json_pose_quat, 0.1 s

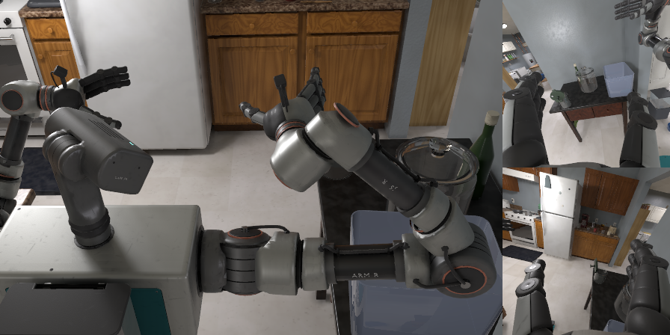R 282 -330 642, 99 11 -7, 12 -95 28, 126, tips 0 -75 145, 23 74 147, 0 74 147, -23 74 147. L 470 53 532, 6 -100 -7, -94 -4 -33, 126, tips 0 76 145, 23 -74 147, 0 -74 147, -23 -74 147. Base. Camera -571 -314 1123, 79 4 -61, 3 -100 -3
{"right": {"position": [0.282, -0.330, 0.642], "rotation": [0.059, 0.717, 0.141, 0.680], "gripper": 0.126, "thumb": [0.000, -0.075, 0.145], "index": [0.023, 0.074, 0.147], "middle": [0.000, 0.074, 0.147], "ring": [-0.023, 0.074, 0.147]}, "left": {"position": [0.470, 0.053, 0.532], "rotation": [0.375, 0.441, -0.583, 0.570], "gripper": 0.126, "thumb": [0.000, 0.076, 0.145], "index": [0.023, -0.074, 0.147], "middle": [0.000, -0.074, 0.147], "ring": [-0.023, -0.074, 0.147]}, "base": [0.000, 0.000, 0.000]}

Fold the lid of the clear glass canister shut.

{"right": {"position": [0.283, -0.331, 0.642], "rotation": [0.059, 0.718, 0.140, 0.679]}, "left": {"rotation": [0.376, 0.441, -0.583, 0.569]}, "base": [0.006, 0.000, -0.034]}
